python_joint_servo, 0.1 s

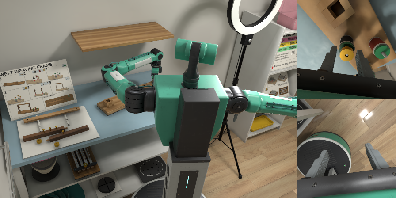R joints 0 80 -24 137 -115 81 -120, 336 -373 6, 0 0 -100, -16 -99 0, 76. L joints 78 23 -79 83 78 -94 137, 657 88 101, 1 0 -100, 98 -18 1, 39. Torso joints 576. Base. Camera -1032 308 1151, 81 -9 -58, -7 -100 5
right.servo_j([-0.002, 1.401, -0.420, 2.390, -2.004, 1.415, -2.088])
right.gripper.move(0.076)
left.servo_j([1.367, 0.409, -1.378, 1.440, 1.366, -1.647, 2.398])
left.gripper.move(0.039)
torso.move(0.576)
base.move(0.000, 0.000, 0.000)

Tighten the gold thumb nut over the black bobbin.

left.servo_j([1.367, 0.408, -1.379, 1.436, 1.366, -1.646, 2.388])
left.gripper.move(0.000)
